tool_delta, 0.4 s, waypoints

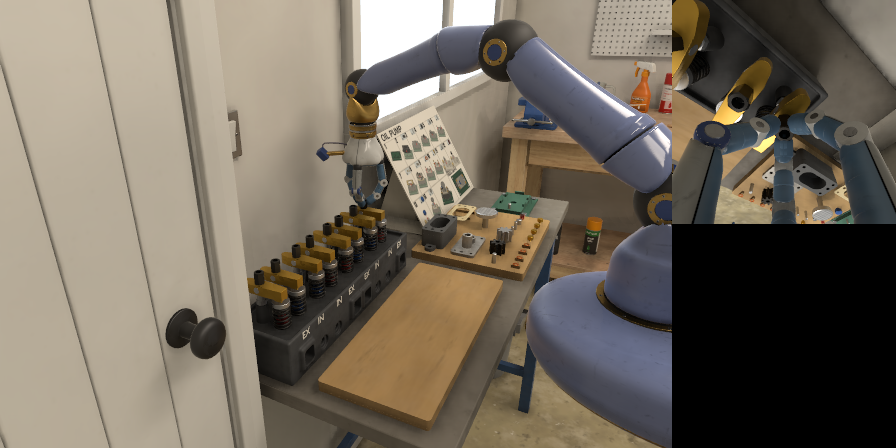R 48 422 1096, -1 100 0, 35 0 94, 9, tips 0 -12 144, 12 6 144, -11 6 144. Base. Camera 594, -1 40 92, 100 3 0

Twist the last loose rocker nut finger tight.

R500500498500500537518t500526481i466481468m533480469 B500500500
